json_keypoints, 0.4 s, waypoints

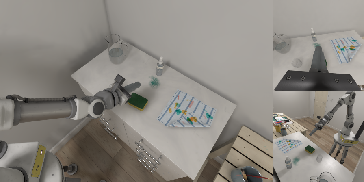R 539 335 200, 61 62 -49, 62 -76 -19, 0. Camera 525 -33 724, 1 54 -84, 100 -7 -3
{"arm": {"points": [466.0, 259.7, 258.3, 532.9, 342.2, 201.5, 545.3, 327.1, 197.7]}}

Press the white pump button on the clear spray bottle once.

{"arm": {"points": [510.9, 352.8, 255.0, 580.7, 426.9, 190.8, 592.7, 411.1, 188.7]}}
